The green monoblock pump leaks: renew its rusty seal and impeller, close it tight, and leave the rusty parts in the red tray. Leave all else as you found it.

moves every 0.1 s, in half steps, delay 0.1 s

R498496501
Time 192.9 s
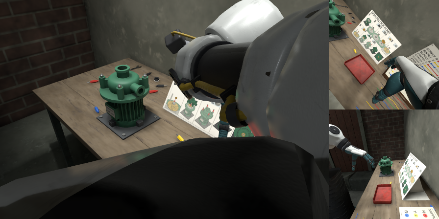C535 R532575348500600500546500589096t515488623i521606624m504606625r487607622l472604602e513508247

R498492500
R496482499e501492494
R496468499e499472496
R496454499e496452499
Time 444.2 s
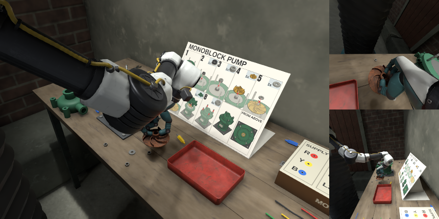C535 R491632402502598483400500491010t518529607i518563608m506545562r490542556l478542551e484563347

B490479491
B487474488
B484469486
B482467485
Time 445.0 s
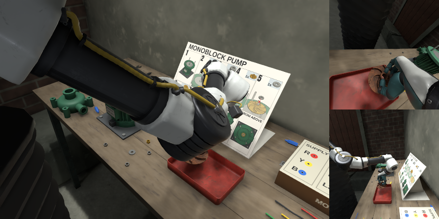C535 R522632383500599483400500498010t518529607i518563608m506545562r490542556l478542551e509563329

B488476489
B491482492
R496494501 B494489495
hold
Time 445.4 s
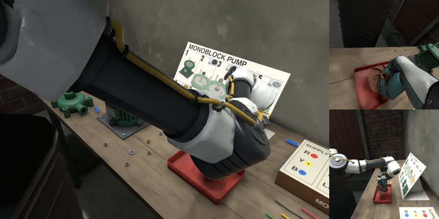C535 R534632374500599483400500501010t518529607i518563608m506545562r490542556l478542551e520563320

hold
hold
hold
hold
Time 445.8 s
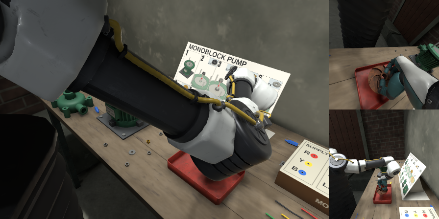C535 R534632374500598483400500501010t518529607i518563608m506545562r490542556l478542551e522563319

hold
hold
hold
R496496499
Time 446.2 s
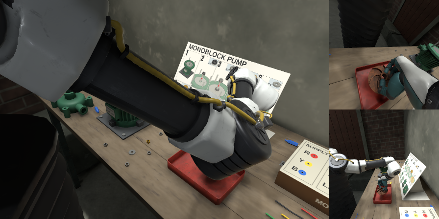C535 R535632374500599483400500501010t518529607i518563608m506545562r490542556l478542551e521563320

R499510496
R504526493
R506538493
R503542495t500511494r500501500
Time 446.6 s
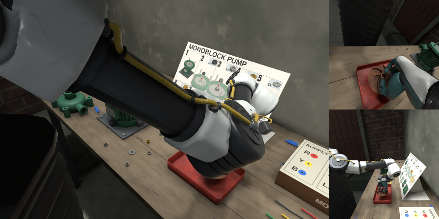C535 R535636373500599483400500501010t518529607i518563608m506545562r490542556l478542551e520564321

R499542498
R496538499
R496528499
R499516498
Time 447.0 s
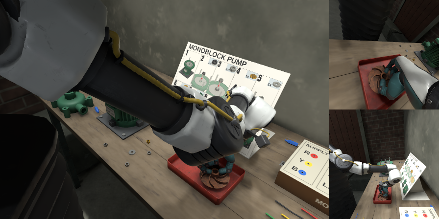C535 R536646373499598483400500502010t518529607i518563609m506545562r490543556l478542551e515566328

R499506498
hold
hold
Rt500508497i502490495
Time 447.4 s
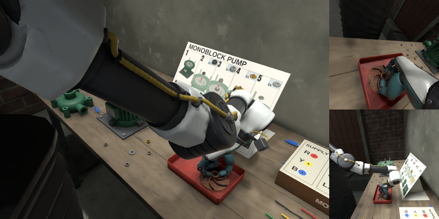C535 R536648373500599483400500501010t518529607i518563609m506545562r490543556l478542551e513566332

Rt500503499i501496499
Rt500499500i500501500
Rt500497500i500503500
Rt499494500i499505500
Rt499492501i499508499m500499505r500499502l501498502
Rt499493501i499508499m500498507r500498506l500499503
Rt499495499i499504499m500499508r500499504l501498506
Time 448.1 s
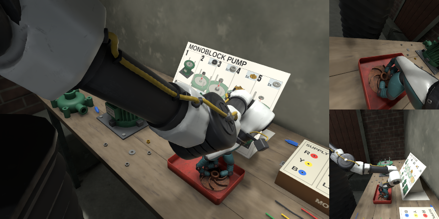C535 R536648373500599483400500501020t517522607i517570608m506544565r490542557l478541552e513566332

R499494498t499494499i499503500m500500506r500499503l500499503
R499476498i500501500m500500505r500500502l501498503
R496452501500502500500t500500499i500502500l500499503
R487434511500504500500t501502500i500501500r500500502
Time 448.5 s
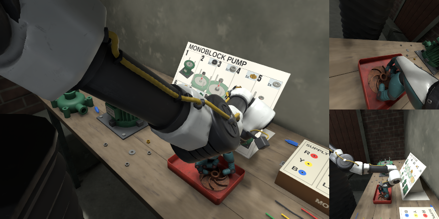C535 R536645373500598483400500501027t516517607i516574608m506544573r490541562l479539557e514566330

R471426526500508500500r500500502
R454428546500514500500r500500502l500500501
R441430562500520502500t500501500r500500502
R433434570500522502500
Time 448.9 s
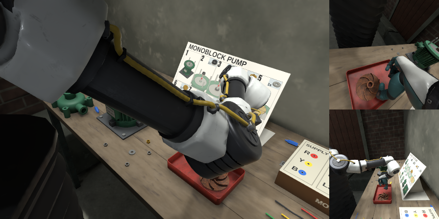C535 R529631380499598483400501509025t517519607i516575608m506543574r490541564l478539559e519565322

R430436573500524500500r500499501
R428440573500524500500
R428442573500524502500
R428446573502524500500
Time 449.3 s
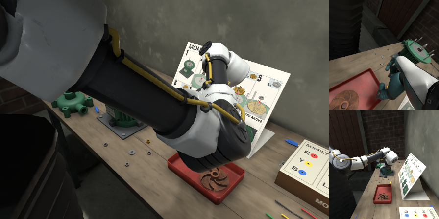C535 R514618396496598483403501526024t517519606i516575608m506543574r490540566l478539559e517566325

R428448573502526500500
R426448574500528500500
R423448576500528500500
R424452574500528500500
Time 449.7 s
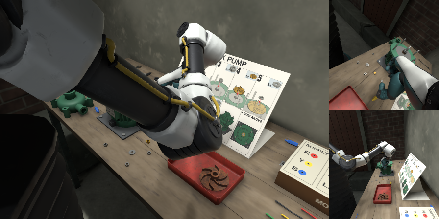C535 R499608412492598484410500544024t517519606i516575608m506543574r490540566l478539559e509569334

R422456575502530500500
R423460576502532500500
R421460577500534498500
R423466576500536498500
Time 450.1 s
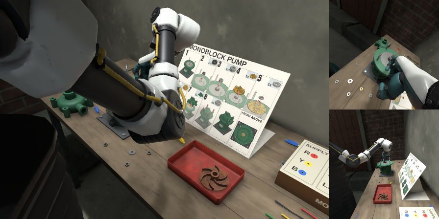C535 R483599428489598486423500563024t517519606i516575608m506543574r490540566l478539559e494571345

R423472578502540499500
R423480580502546499500
R425492576500548500500
R447518555500536500500
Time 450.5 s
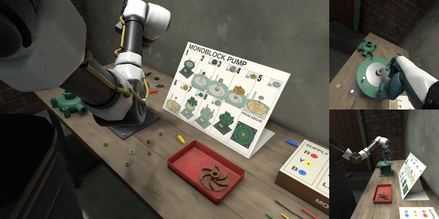C535 R466594446485598490446500584024t517519606i516575608m506543574r490540566l478539559e475570356

R472544530502524499500
R491560510
R499564498
R499552496
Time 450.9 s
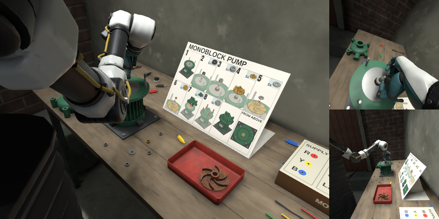C535 R460604452484598493459500591024t517519606i516575608m506543574r490540566l478539559e466570358

R499538498t500504500i500495500
R498518500
Ri501495500
Ri501495500
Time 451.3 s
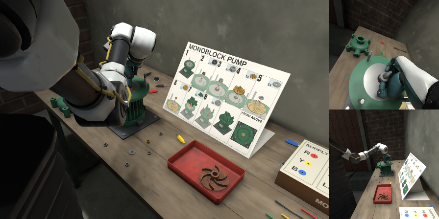C535 R461611452484598493459500591019t517523606i517570608m506543574r490540566l478539559e466571357

Rt500503500i500495500
Ri500495500
Rt501503500i501495500
Rt501503500i501495500
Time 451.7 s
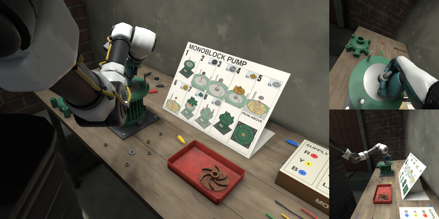C535 R461611452484598493459500591013t517525607i517565608m506543574r490540566l478539559e466571356

Rt500501499i500498499
Rt500504498i500496497m500500498r500501498l501501498
Rt500507497i501494496m500500497r500500497
Rm500500497r500500497l501501497
Rt500507497i501491496m500500497r500500497
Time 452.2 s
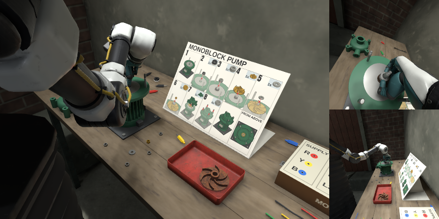C535 R461611452484598493459500591011t517527606i518564608m507543572r490541564l479539558e466571356

Rm500500497r500500497l500500498
Ri502490496m500500497r500500497l500500498
hold
Rm500500497r500501497l500501498
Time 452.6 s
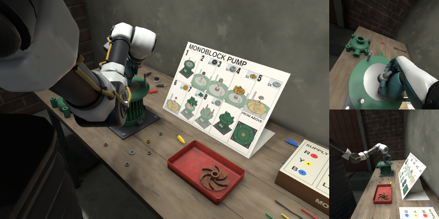C535 R461611452484598493459500591011t517528607i518564608m507544568r490540561l479540555e466571356

R497494497
R497486497m500500497r500501498l500501498
R499474498
R499458498m500501498r499501498l500501498
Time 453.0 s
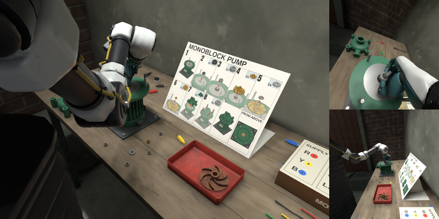C535 R461610452484598493459500591011t517528607i518564608m507544565r490541558l478541553e466571356

R499444498
R499436498
R498438493
R497446462498496500500
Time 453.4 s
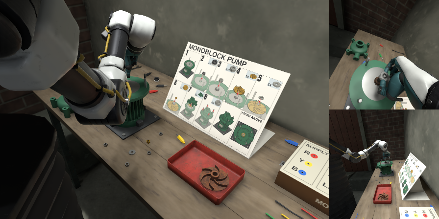C535 R461600452484598493459500591011t517528607i518564608m507545563r490542556l478542551e466570358

R496456427498490500500
R494478402500486500500
R494500391500484500500
R493530395498484500500
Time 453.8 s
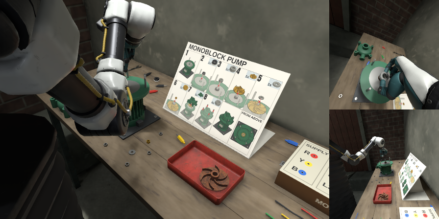C535 R460592439485599493454500589011t517528607i518564608m507545563r490542556l478542551e467575351

R491554403498486501500
R490574415498488501500
R491584428498488500500
R490590440500490500500
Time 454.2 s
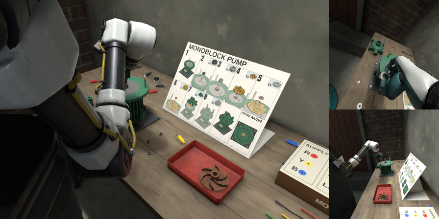C535 R459602419486599491445500584011t517528607i518564608m507545563r490542556l478542551e470585332

R488596448500494502500
R487598453500496502500
R487602460
R488602466
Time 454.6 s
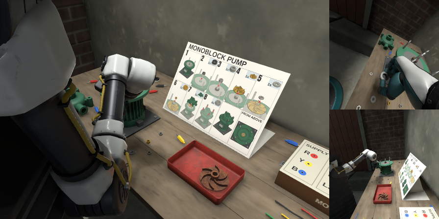C535 R457623407486598490441500581011t517528607i518564608m507545563r490542556l478542551e469589317

R487600470
R490586481500502498500
R494570492
R497550497
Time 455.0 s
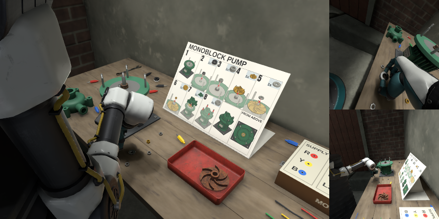C535 R455644401486598489441500581011t517528607i518564608m507545563r490542556l478542551e466590310

R499532498
R498512500
hold
hold
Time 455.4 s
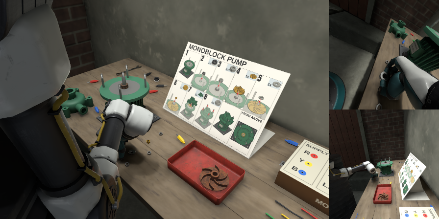C535 R455652401486598490441500581011t517528607i518564608m507545563r490542556l478542551e465590311

hold
hold
R500498500
R500500502
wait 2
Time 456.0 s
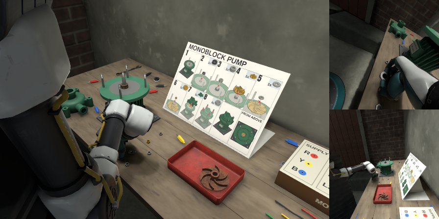C535 R455652401486598490441500581011t517528607i518564608m507545563r490542556l478542551e465590311

hold
Rt500503499i501495498
Rt500501500i500499500
Rt500498500i500502500
Rt499495500i499504500
Rt499493499i499509499m500499503r500499502l500499501
Rt499494499m500500506r500499506l501497503
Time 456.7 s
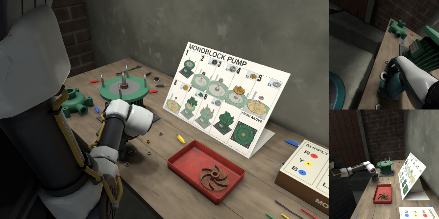C535 R455652401486598490441500581017t517524607i518567608m507545563r490542556l478542551e465590311

Rt500497500i499504500m500499507r500499505l500499504
Rm500500506l500499503
R498484500t500499500i500501500m500500505r500500502l500501504
R498462501r500500502
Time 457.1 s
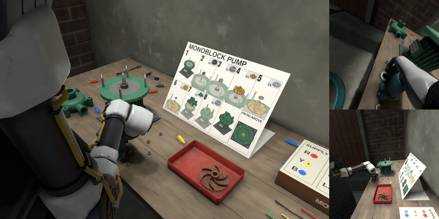C535 R455652401486598490441500581023t517520607i516573608m507544571r490541561l478540555e465590311

R498434508r500500502
R500408516r500500502l500500501
R502392525500502500500r500500502
R501386531500504500500r500500502
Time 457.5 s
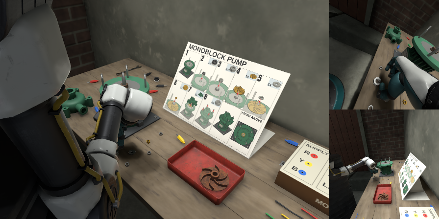C535 R455637403486599490442500581025t516519606i517575608m507544574r490541564l478540558e465590311

R502390535498504500500l501499501
R502390540498504500500
R504392549500506500500r500500501
R504398557500508500500l500500501
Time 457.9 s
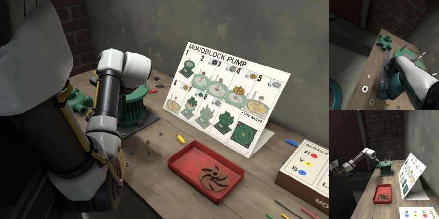C535 R456614411486599491444500583025t516519606i517575608m507544574r490540566l479539559e466589321

R505410569500510500500
R508426584500510500500
R511446597500512500500
R513466606500512500500
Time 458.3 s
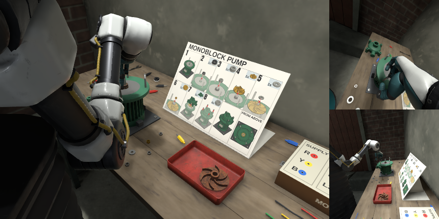C535 R458596428485599492451500587025t516519606i517575608m507544574r490540566l478540560e466583338

R511488604500512500500
R510508599500512500500
R506530574502510499500
R502550535
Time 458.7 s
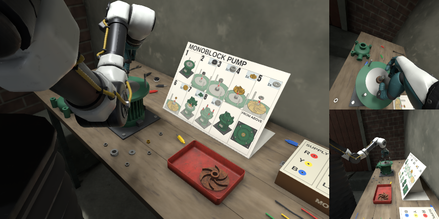C535 R461596450484598491458501591025t516519606i517575608m507544574r490541566l478540560e466571356

R497564503
R497568495
R497560495
R499546498
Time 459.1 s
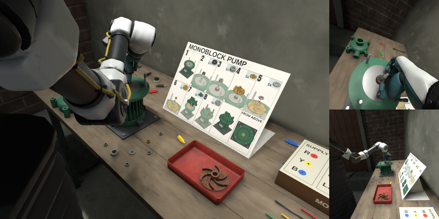C535 R461609452484598493459500591025t516519606i517575608m507544574r490541566l478540560e466570357

R498526500
R499510498500500500500
hold
hold
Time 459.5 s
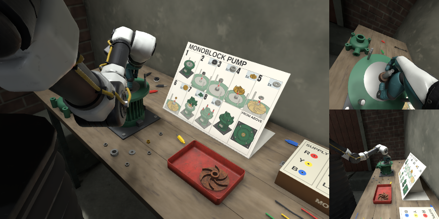C535 R461614452484598493459500591025t516519606i517575608m507544574r490541566l478540560e466571356

Rt500504500i500495500
hold
Ri500495500
Ri500495500
Rt501502500i501495500
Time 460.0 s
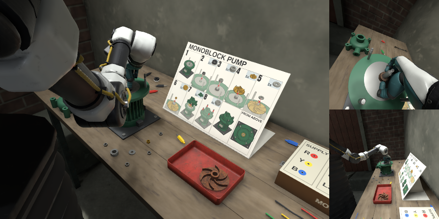C535 R461614452484598493459500591019t516523606i517570608m507544574r490541566l478540560e466571356

Rt501503500i501495500
Rt501504500i501495500
Rt499500500i500499500
Rt500502499i500497498r500500499l501500499
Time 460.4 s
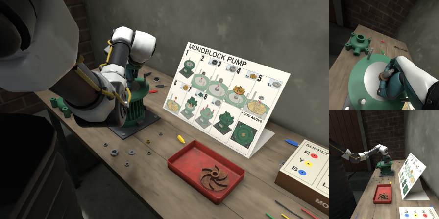C535 R461614452484598493459500591014t517525606i518565608m507544574r490541566l478540560e466571356

Rt500505498i501494497m500500497r500500497l501500497
Rt501507497i501493496
Rt500506498m500500497r500500497l501500497
Rt500507497i501491496m500500497r500500497l501500498
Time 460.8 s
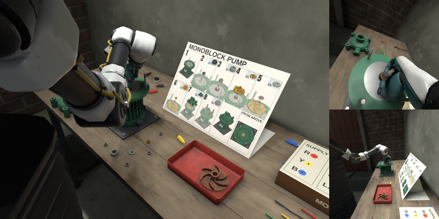C535 R461614452484598493459500591013t517526606i518565608m507544571r490540564l479540557e466571356

Rm500500497l500500498
Rm500500497r500500497l500500498
hold
Rm500500497r500501497l500501498
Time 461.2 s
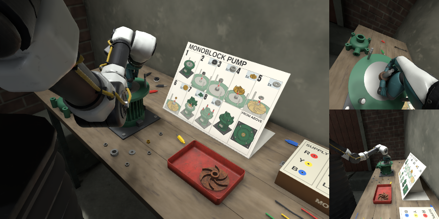C535 R461614452484598493459500591012t517527607i517565608m507544567r490540560l479540554e466571356

hold
hold
Rm500501498r500501498l500501498
R497496497
hold
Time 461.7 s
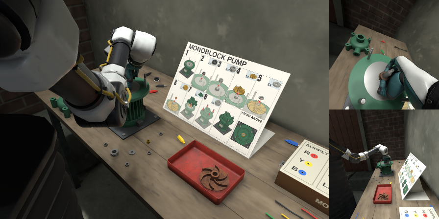C535 R461614452484598493459500591013t517527607i517565608m507544565r490541558l478541552e466571356

Rm500500499r499501499
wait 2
R496486499
R496474499
R496456499
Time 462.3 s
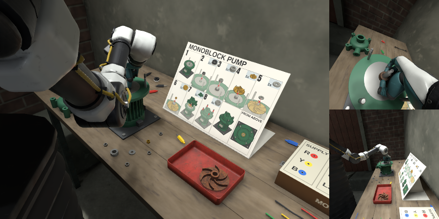C535 R461613452484598493459500591013t517527607i517565608m507545563r489542556l478542551e466571356

R497446497
R496438499
R499436498
R504438493500502500500
